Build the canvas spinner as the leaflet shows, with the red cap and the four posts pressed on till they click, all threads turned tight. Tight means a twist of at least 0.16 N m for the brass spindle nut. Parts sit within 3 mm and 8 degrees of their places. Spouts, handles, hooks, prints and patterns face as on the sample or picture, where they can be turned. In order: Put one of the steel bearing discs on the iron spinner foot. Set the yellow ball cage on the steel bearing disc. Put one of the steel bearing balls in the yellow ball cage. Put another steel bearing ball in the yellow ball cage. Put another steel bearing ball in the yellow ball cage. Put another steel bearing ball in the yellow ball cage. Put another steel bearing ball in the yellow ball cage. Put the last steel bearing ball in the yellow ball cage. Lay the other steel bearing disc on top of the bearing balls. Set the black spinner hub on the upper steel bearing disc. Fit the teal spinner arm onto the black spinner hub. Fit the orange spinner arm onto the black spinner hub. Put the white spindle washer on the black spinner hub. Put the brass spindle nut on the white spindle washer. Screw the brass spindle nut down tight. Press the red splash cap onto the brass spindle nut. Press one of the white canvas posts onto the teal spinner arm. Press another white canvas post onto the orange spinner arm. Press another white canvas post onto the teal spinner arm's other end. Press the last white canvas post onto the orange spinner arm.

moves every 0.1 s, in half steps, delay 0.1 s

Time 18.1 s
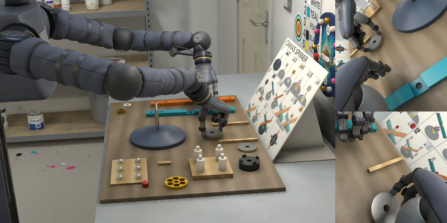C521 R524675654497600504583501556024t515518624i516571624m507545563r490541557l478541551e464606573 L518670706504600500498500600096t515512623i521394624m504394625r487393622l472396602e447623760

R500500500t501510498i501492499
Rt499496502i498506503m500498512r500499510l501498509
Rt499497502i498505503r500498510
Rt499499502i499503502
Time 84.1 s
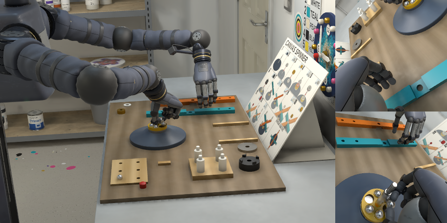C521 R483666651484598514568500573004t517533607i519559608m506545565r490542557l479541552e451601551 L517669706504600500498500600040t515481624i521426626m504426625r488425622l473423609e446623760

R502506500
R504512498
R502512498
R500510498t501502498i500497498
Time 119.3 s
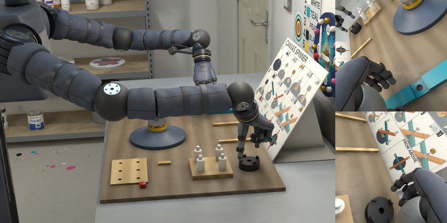C521 R545666598491599507565500576046t515505625i515589626m506543574r490540566l478539559e458616566 L517669706504600500498500600040t515481624i521426626m504426625r488425622l473423609e446623760

R500514500
R502528498
R502536498
R502536498
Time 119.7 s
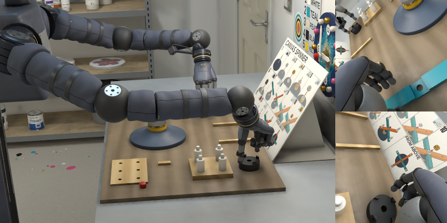C521 R545670598491599507565500576046t515505625i515589626m506543574r490540566l478539559e458618567 L517669706504600500498500600040t515481624i521426626m504426625r488425622l473423609e446623760

R500528500
R498518502
R498508500
hold
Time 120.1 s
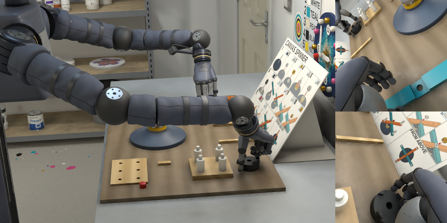C521 R545676598491599507565501576046t515505625i515589626m506543574r490540566l478539559e458620568 L517669706504600500498500600040t515481624i521426626m504426625r488425622l473423609e446623760

hold
Rt500503500i500497500
Rt500504500i500496500
Rt500504500i500496500
Rt500504500i500496500
Rt500504500i500496500
Rt500504500i500496500
Rt500503500i500495500
R500500500t500499500i499500500
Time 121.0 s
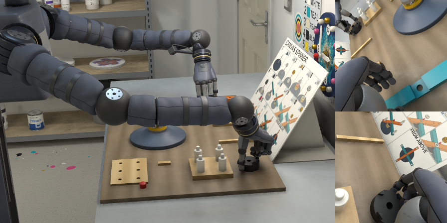C521 R545676598491599507565500576036t515511625i515582626m506543574r490540566l478539559e458620568 L517669706504600500498500600040t515481624i521426626m504426625r488425622l473423609e446623760

Rt500507499i500493499m500500499r500500499l500500499
Rt500516498i501485498m500500497r500500497l501500497
Rt501522497i502479497
Rm500500497r500500497l501501497
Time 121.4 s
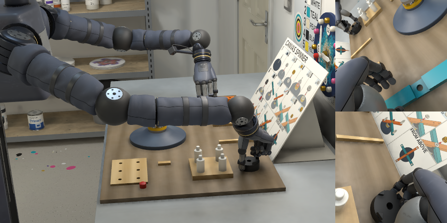C521 R545676598491599507565500576034t515513624i515580625m506543572r490540564l479539558e458620568 L517669706504600500498500600040t515481624i521426626m504426625r488425622l473423609e446623760

Rt501523496i502477496m500500497r500500497l501501497
Rm500500497r500500497
Rm500500497r500500497l500500498
R500498500
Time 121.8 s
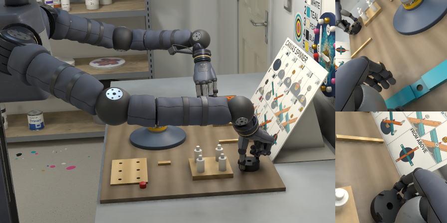C521 R545676598491599507565500576033t515513624i514580625m506543568r490540561l479540554e458620568 L517669706504600500498500600040t515481624i521426626m504426625r488425622l473423609e446623760

R500492500i503477496m500500497r500501497l500500498
R500480502
R497462510
R493448525500496500500m500501498r499501499l500501499e498478484
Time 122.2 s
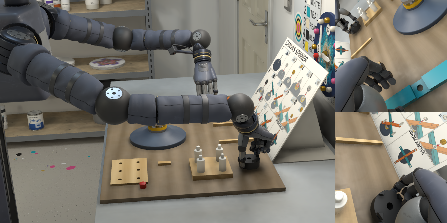C521 R545673598491599507565500576033t515513624i515580625m506543565r491541558l479540552e458620568 L517669706504600500498500600040t515481624i521426626m504426625r488425622l473423609e446623760

R485446552500492500500e501478488
R480450577500488500500
R469458590500486500500m500501499r500501499l500501499
R459464591500486500500
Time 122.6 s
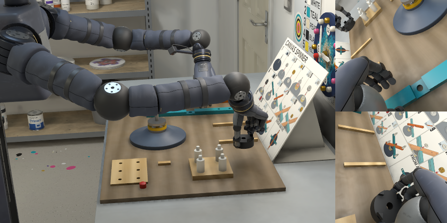C521 R541662611491599506559500580034t515513624i515580625m506544563r490542557l478541551e458616566 L517669706504600501498500600040t515481624i521426626m504426625r488425622l473423609e446623760

R444466582502486500500
R431464572502486500500
R422464558500486502500
R415466551500486502500e485490473
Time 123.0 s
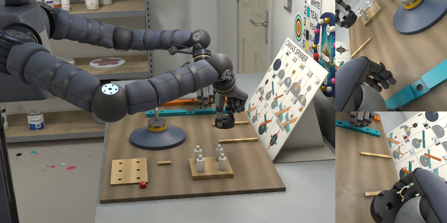C521 R528654628491599505551500586034t515513624i515580625m506545563r490542556l478542551e456616563 L517669706504600500498500600040t515481624i521426626m504426625r488425622l473423609e446623760

R413466549500484500500e485488473
R412464547502484500500
R410464548500486502500
R410464548500486502500
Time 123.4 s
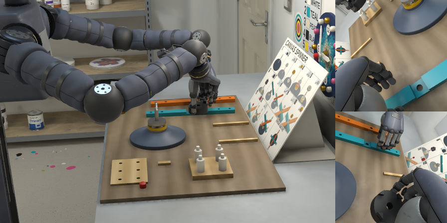C521 R509647639491599504541500591034t515513624i515580625m506545563r490542556l478542551e453614558 L517669706504600500498500600040t515481624i521426626m504426625r488425622l473423609e446623760

R412466547500486502500
R412468545500486502500
R414478545502486500500
R422492542502488500500e505496506
